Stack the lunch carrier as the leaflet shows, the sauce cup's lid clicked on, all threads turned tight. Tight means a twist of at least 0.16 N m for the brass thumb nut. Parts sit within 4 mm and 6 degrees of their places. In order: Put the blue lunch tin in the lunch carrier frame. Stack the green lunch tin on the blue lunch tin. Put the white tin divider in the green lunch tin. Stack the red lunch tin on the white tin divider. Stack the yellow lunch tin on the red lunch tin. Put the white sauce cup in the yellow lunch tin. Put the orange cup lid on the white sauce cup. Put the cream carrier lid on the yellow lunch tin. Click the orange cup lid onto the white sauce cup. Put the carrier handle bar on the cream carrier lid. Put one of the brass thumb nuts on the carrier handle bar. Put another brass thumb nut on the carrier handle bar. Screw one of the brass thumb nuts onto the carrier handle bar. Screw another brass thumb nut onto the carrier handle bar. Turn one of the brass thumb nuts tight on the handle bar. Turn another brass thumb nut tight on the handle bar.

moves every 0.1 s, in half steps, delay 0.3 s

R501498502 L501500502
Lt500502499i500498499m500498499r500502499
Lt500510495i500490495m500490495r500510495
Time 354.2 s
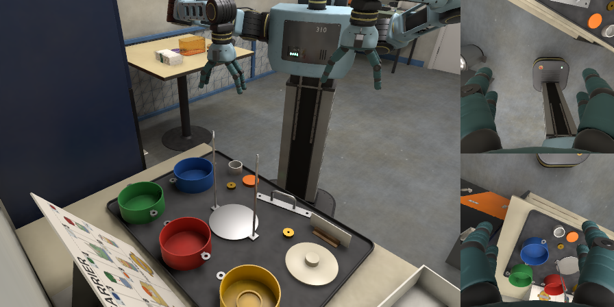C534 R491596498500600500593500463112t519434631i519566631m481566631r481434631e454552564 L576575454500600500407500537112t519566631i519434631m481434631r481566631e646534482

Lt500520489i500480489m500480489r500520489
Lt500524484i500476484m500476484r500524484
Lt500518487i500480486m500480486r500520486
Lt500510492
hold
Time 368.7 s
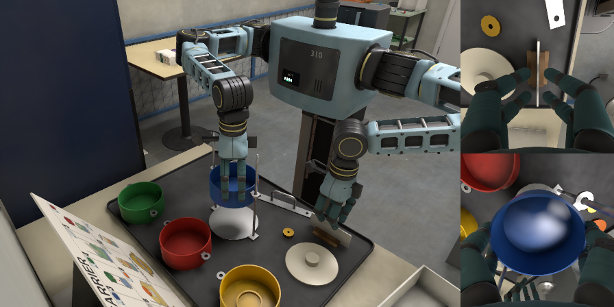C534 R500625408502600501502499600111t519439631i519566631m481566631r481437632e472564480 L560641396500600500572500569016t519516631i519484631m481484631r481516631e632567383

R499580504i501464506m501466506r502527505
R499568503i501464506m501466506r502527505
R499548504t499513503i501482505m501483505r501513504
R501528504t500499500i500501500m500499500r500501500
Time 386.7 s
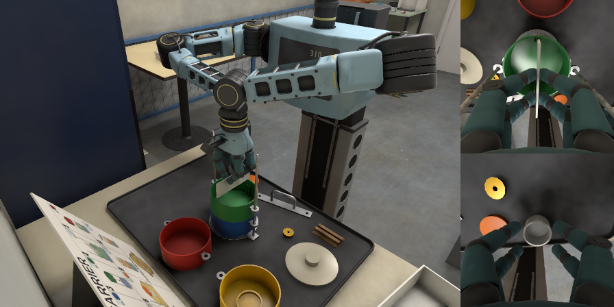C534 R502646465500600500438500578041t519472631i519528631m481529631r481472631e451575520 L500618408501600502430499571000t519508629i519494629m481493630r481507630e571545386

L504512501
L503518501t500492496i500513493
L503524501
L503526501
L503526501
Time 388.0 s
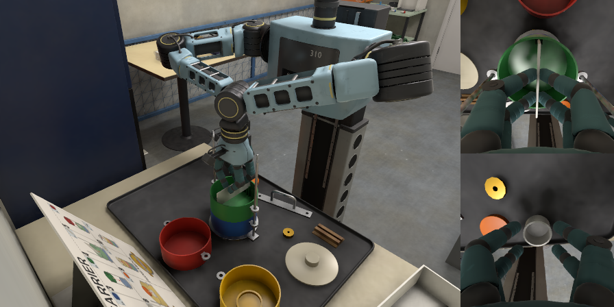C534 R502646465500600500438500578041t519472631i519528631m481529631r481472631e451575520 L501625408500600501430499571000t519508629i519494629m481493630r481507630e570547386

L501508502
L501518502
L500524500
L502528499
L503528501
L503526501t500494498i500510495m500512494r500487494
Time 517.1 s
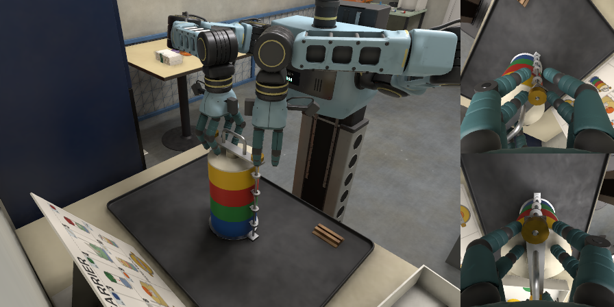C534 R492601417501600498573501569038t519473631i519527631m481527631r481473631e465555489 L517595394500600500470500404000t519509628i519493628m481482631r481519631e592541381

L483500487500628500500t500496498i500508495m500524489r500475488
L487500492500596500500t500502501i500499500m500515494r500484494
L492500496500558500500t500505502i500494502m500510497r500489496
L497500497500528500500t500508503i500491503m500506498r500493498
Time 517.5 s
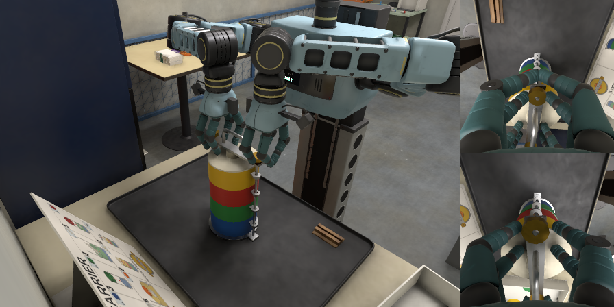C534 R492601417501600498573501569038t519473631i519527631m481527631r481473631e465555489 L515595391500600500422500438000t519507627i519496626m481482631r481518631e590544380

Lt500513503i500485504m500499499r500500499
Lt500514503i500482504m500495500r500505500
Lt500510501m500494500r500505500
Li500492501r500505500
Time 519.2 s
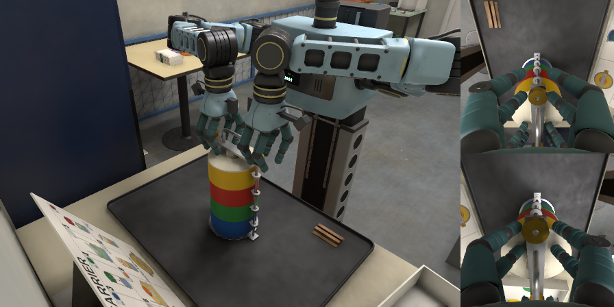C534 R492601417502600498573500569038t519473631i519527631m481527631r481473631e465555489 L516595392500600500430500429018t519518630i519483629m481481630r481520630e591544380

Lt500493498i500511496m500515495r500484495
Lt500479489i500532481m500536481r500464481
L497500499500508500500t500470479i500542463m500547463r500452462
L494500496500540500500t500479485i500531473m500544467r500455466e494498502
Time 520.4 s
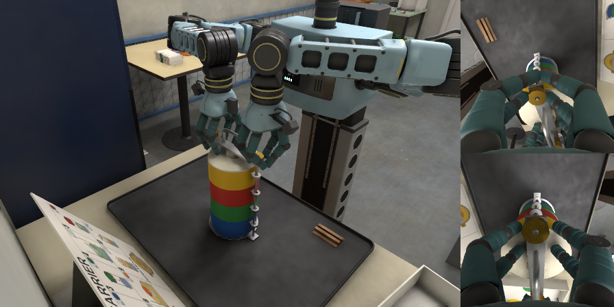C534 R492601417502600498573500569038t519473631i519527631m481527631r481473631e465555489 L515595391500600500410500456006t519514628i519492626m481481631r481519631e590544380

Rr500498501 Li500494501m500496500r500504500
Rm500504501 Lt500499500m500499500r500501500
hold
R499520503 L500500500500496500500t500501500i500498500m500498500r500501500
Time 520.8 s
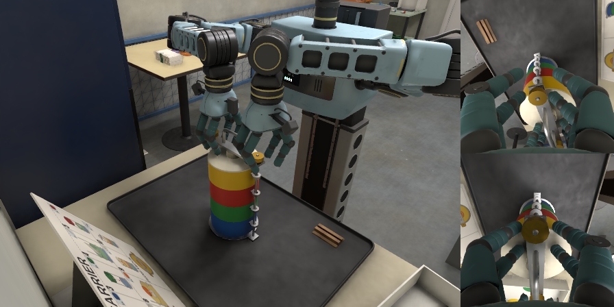C534 R492601417501600498573501569038t519473631i519527631m481527631r481473631e465555489 L515595391500600500410500457037t519527631i519473631m481475631r481526631e590544380

R499506503 L503500503500466500500i500499500
R496488506m500504502 L502502512500436500500t500501500
R471472532 L477510538500438500500r500501500
R447460559503494501500t500501500i500499500m500501501r500500501 L452518562t500499500
R446462556501466502500t500506499i500492499m500490498r500509498 L452528562
R460476536501434502500t500512497i500482495m500479494r500520494 L467536544
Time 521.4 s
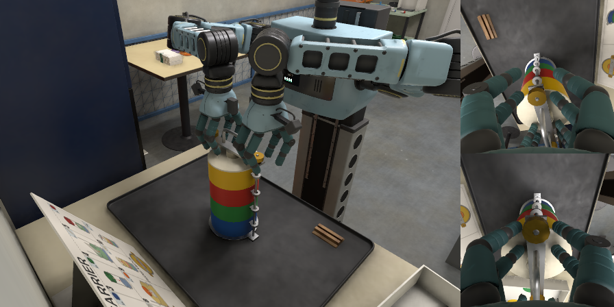C534 R492600417501600499573500569038t519473631i519527631m481529632r481473632e465554490 L515595391500600500420500440039t519528631i519473631m481473631r481526631e590544381

R479490507501408502500t499500500i500499500m500497499r500501499 L488538521500498500500
R492498488501394502500t500496501i500505501 L499534504
R496498484501390502500m500507501r500494501 L504522501
R497500486500394500500m500503501r500497501
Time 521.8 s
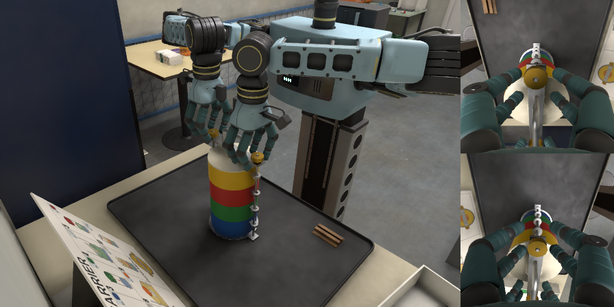C534 R484595424500600499557501582020t519481630i519517629m481519630r481480630e461553496 L508600399500600500427500431038t519527631i519473631m481473631r481527631e583544382

R498502488500422500500 L502520499
R497502492500454500500 Lr500499501
Lm500499502
hold
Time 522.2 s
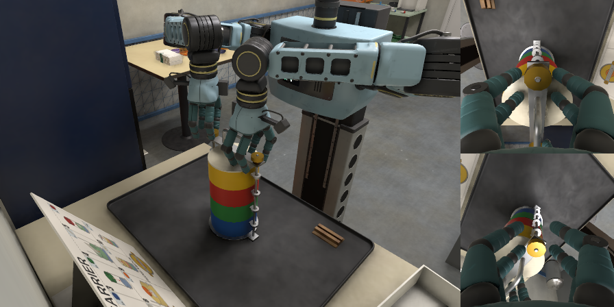C534 R484595422500600500504500600033t519475631i519524631m481525631r481475631e462555493 L508601400499600500428499431038t519527631i519473631m481474630r481528630e583545382

hold
Lm500499502r500499501
Rt500506500i500494500m500493500r500507500
R500500500t500504499i500494499m500493498r500507498 Lm500499502
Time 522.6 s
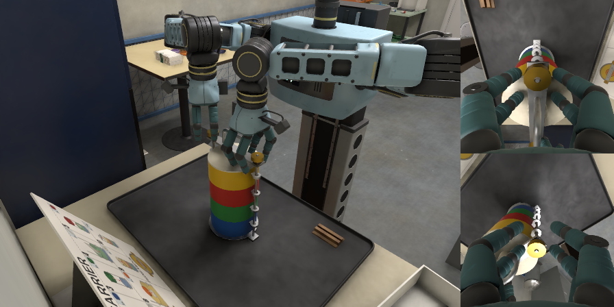C534 R483595421500600500490500599033t519475631i519525631m481525631r481475631e462555493 L508601399498600501428500431038t519527631i519473631m481473630r481528630e583545382

Rt500516494i500476491m500475490r500525490 Lr500498502
R501500502500502500500t500505500i500495500m500495500r500501500 Lm500499503
R501500504500510500500i500499502m500502501r500499501
R501498510500550500500t500499503i500504504 Lm500499502
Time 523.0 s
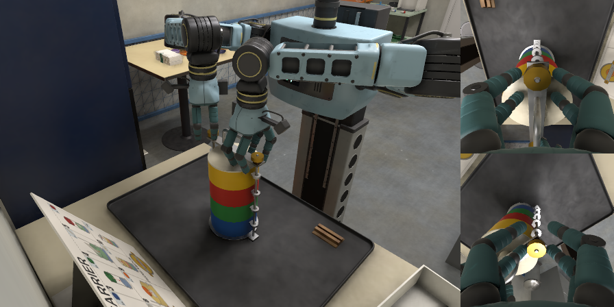C534 R483595421500600500490500600017t519482630i519516629m481519630r481480630e462555493 L508601399498600501428500431038t519527631i519473631m481473631r481527631e583545382

R502500516500596500500t500511495i500483492m500479491r500523491
R503500520500634500500t500524486i500464475m500460475r500542475
R506500523500652500500t500528481i500460465m500455465r500549463e492482520
R510500522501660497500t500518488i500473478m500460472r500544470 Lm500498501
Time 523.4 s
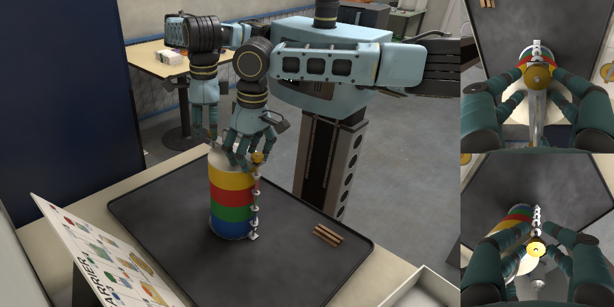C534 R484595422500600500511500599006t519488630i519510630m481517630r481479631e462555494 L508601399498600501428500431038t519527631i519473631m481473631r481527632e583545382

R512500521501654497500t500512493i500480486m500467480r500538478 Lr500498500
R512500515501616497500t500506496i500488492m500475487r500530485
R507500508502570499500t500502498i500493495m500479490r500526488
Rt500497500i500501498m500485493r500520492
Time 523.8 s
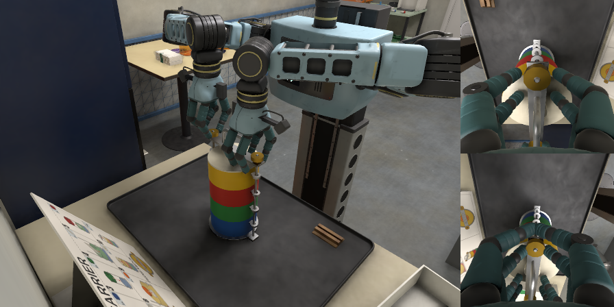C534 R486595425500600499585500553000t519493627i519503625m481515630r481480631e461552497 L508601399498600501428500431038t519527631i519473631m481473631r481527631e583544382

R503500501500514500500t500488503i500515504m500498499r500507498
Rt500482504i500524506m500508501r500497500
Ri500522506m500509501r500495500 Lr500499500
Rt500492502m500509501
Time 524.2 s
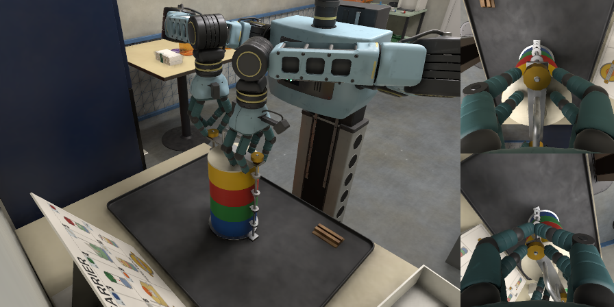C534 R486595426500600500594500534002t519488627i519506625m481517630r481479631e461551497 L508601399498600501428500431038t519527631i519473631m481473631r481527631e583545382

Ri500505501m500504501r500497500
Rm500501500r500499500
Rt500501500
Rr500501500 Lm500498502
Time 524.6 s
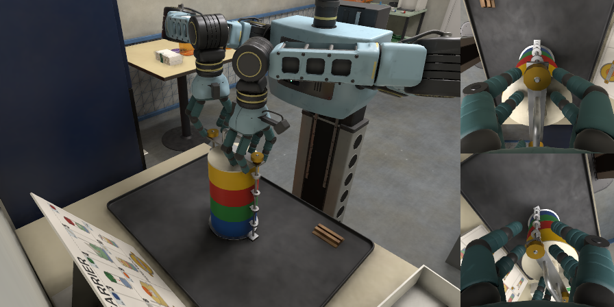C534 R487595426500600500594500533035t519474631i519526631m481525631r481475631e461551497 L508601399498600502428500431038t519527631i519473631m481473631r481527631e583545382

Ri500499500
Rt500501500 Lr500498501
R499502498t500501500
Rt500501500i500499500
Lm500497502
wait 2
R494500496500474500500
R489500493500446500500
R487500492500426500500
R487500492500420500500t500506500i500494500m500494500r500506500
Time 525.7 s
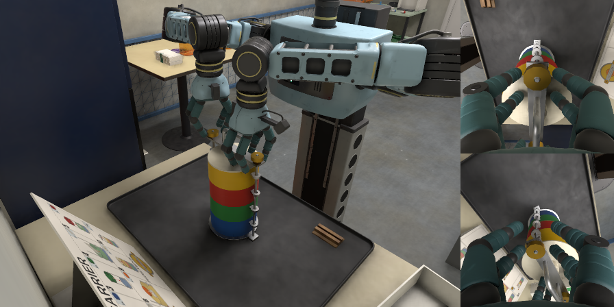C534 R486595426500600500592500539034t519475631i519525631m481525631r481475631e461551497 L508601399498600502428500431038t519527631i519473631m481473631r481527631e583545382

R491500493500440500500t500505499i500495499m500495499r500505499
Rt500516494i500476491m500476491r500524491
Rt500505500i500495500m500496500r500504500
Ri500499502m500503501r500497501
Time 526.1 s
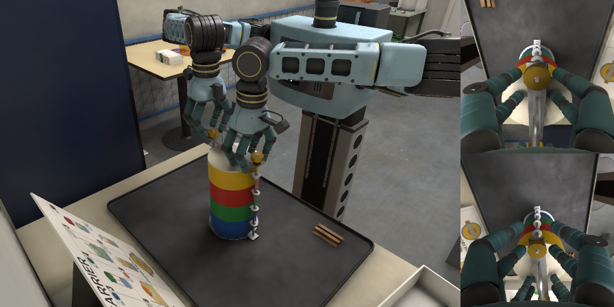C534 R484595424500600500571500570025t519480630i519520630m481521630r481480630e461553496 L508601399498600502428500431038t519527631i519473631m481473631r481527631e583545382

Rt500499503i500504504r500497501
Rt500507498i500489496m500485495r500515495
R500502500500502500500t500522489i500467480m500463481r500537481
R501500502500508500500t500531478i500456462m500451463r500549462
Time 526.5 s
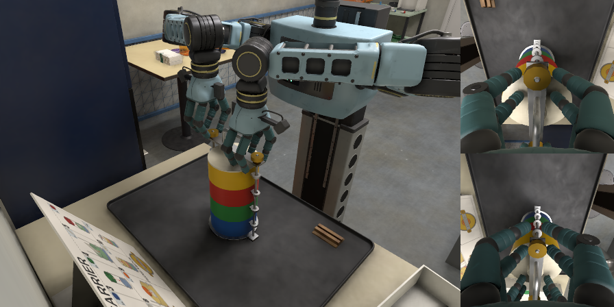C534 R484595424500600500569500573014t519484631i519515631m481521631r481479631e461553496 L508601399498600502428500431038t519527631i519473631m481473631r481527631e583545382

R504500505500540500500t500523484i500468472m500454466r500546465
R509500507500570500500t500517489i500475480m500460473r500541473
R509500507500568500500t500511493i500483487m500467481r500534481
R506500504500546500500t500507496i500487491m500471485r500530485
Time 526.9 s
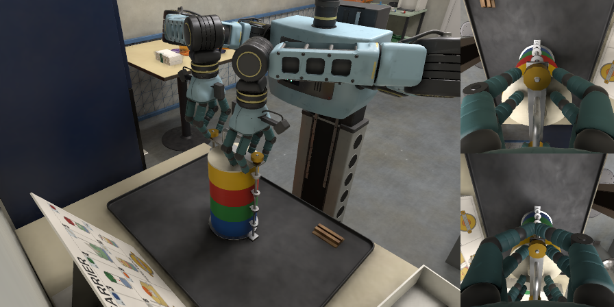C534 R485595424500600500573500569000t519493627i519502625m481517630r481483630e461553496 L508601399498600502428500431038t519527631i519473631m481473631r481527631e583545382

R503500501500524500500t500501498i500496496m500478490r500522490
Rt500489502i500513503m500494497r500507497
Rt500481504i500525506m500506500r500495500
Rt500482504i500524506m500507501r500494500 Lm500497501
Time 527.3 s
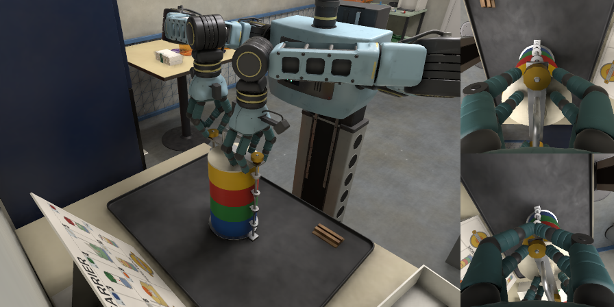C534 R486595425500600500589500545000t519491627i519503625m481518630r481481631e461552497 L508601399498600502428500431038t519527631i519473631m481473631r481527631e583545382

Rt500490502i500515503m500507501r500493500
Rt500497501i500506501m500504501r500496500
Rt500501500m500501500r500499500
hold
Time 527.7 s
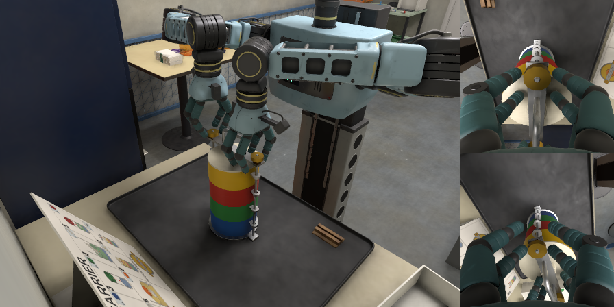C534 R486595425500600500590500543036t519473631i519525631m481524631r481476631e461552497 L508601399498600501428500431038t519527631i519473631m481473631r481527631e583545382

R500498500t500499500i500502500m500501500r500499500 L502518499
R500482500i500501500 L502500499
R499462503 L504476499
R492434507m500501500 L509438495m500498502
R485412518t500501500 L517402488m500500501r500501500e514462514
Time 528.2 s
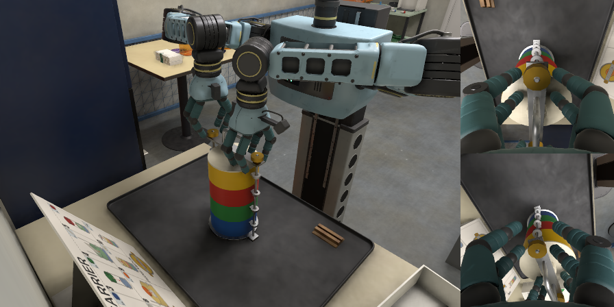C534 R486595425500600500590500543039t519472631i519528631m481526631r481474631e461552497 L508601399498600501428500431038t519527631i519473631m481472631r481527631e583544382

R468406535500500500500e504450528 L535384473m500502499
R452414549e497450546 L553388453
R448432551e494458549 L567404433
R452452543e494468543 L575422424
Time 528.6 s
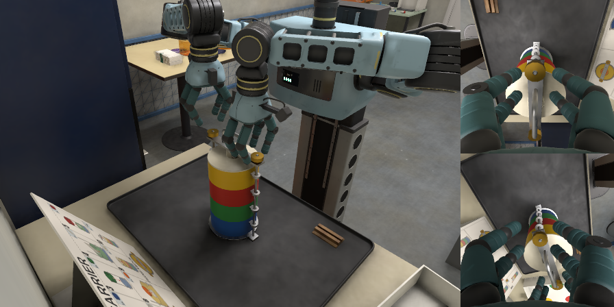C534 R483583427500600500590500543039t519473631i519528631m481527631r481473631e462547499 L510589397500600500428500431038t519527631i519473631m481471632r481526632e585540383

R468472529e497480529 L570444428
L559460440
L541478462
hold
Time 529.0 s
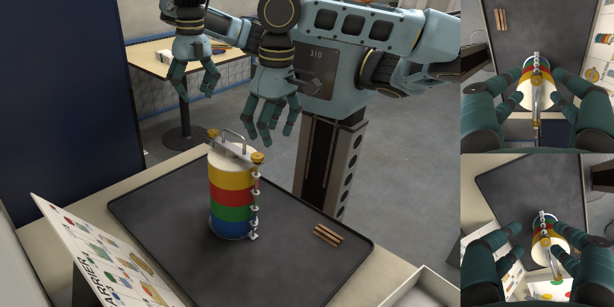C534 R475574434500600499590500543039t519473631i519528631m481527631r481473631e461540506 L520576386499600500428500431038t519527631i519473631m481473631r481527631e595538383

hold
hold
hold
hold
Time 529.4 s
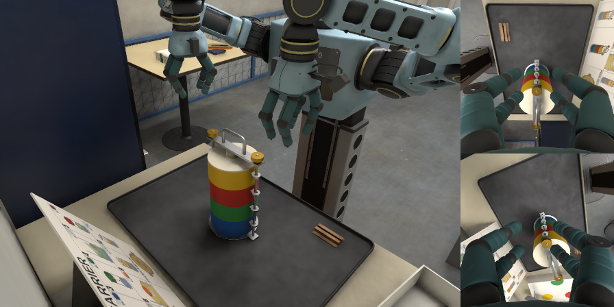C534 R475574434500600500590500543039t519473631i519528631m481527631r481473631e461540507 L525573381500600500428500431038t519527631i519473631m481473631r481527631e599538382

hold
hold
R501498504 L501498504
R502498506 L502498506
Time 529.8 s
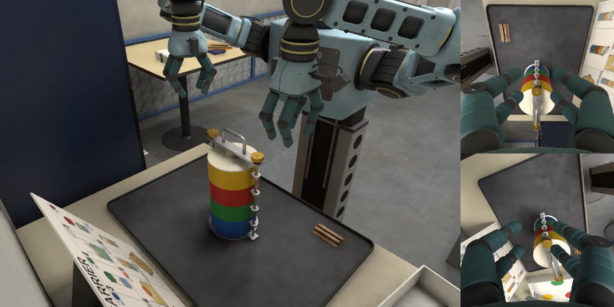C534 R475574434500600500590500543039t519473631i519528631m481527631r481473631e461540507 L525573381500600500428500431038t519527631i519473631m481473631r481527631e599538382

hold
hold
hold
hold
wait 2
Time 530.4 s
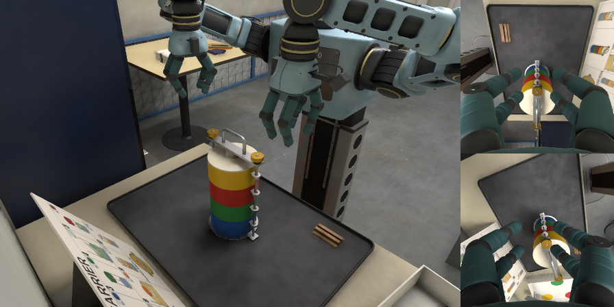C534 R475573435500600500590500543039t519473631i519528631m481527631r481473631e461540507 L525573382500600500428500431038t519527631i519473631m481473631r481527631e599538382

hold
hold
hold
hold
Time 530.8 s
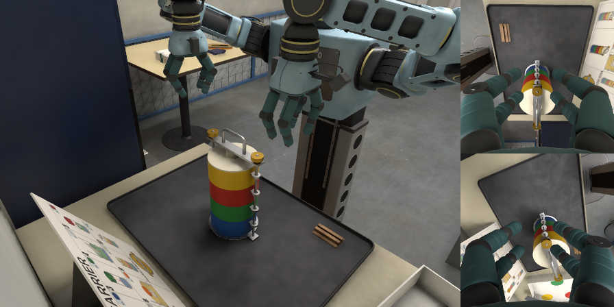C534 R475573435500600500590500543039t519473631i519528631m481527631r481473631e461540507 L525573382500600500428500431038t519527631i519473631m481473631r481527631e599538382

hold
hold
hold
hold
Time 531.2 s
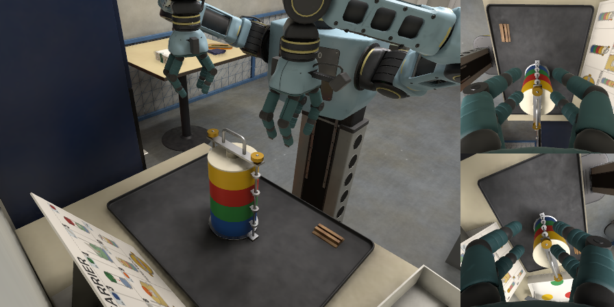C534 R475573435500600500590500543039t519473631i519528631m481527631r481473631e461540507 L525573382500600500428500431038t519527631i519473631m481473631r481527631e599538382

done
